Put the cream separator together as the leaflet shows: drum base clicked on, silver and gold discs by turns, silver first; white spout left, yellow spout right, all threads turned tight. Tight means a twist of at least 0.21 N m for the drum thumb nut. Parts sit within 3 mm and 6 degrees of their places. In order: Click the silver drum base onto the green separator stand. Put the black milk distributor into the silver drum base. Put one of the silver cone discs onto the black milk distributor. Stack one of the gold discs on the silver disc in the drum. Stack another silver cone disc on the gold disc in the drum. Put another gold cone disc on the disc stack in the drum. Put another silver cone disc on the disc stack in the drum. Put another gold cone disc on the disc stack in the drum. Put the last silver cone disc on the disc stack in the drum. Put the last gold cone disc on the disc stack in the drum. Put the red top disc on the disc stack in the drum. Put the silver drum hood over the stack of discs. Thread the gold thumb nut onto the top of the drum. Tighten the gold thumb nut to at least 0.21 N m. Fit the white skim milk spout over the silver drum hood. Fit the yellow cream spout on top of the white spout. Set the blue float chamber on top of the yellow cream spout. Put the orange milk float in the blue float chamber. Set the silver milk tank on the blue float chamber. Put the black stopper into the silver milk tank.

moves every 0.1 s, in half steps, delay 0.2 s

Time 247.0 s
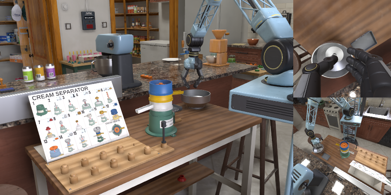C516 R568604676496600500400496502024t500475675i530523678m500523678r470523678e599450601

R526532542
R514522521
R505510507
hold
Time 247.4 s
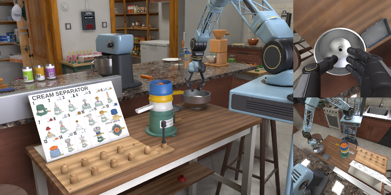C516 R577612689496600500400496502024t500475675i530523678m500523678r470523678e603460611

hold
hold
hold
R501518497t500498500i500502500m500502500r500502500
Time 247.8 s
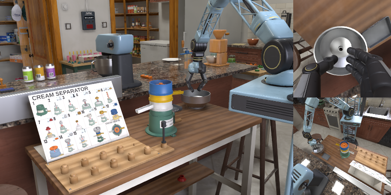C516 R577613690496600500400496502024t500475675i530523678m500523678r470523678e603461612

R501540497t500494500i500506500m500506500r500506500
R501562497t500491500i500509500m500509500r500509500
R502570499t500492500i500508500m500508500r500508500
R502568499500500500500
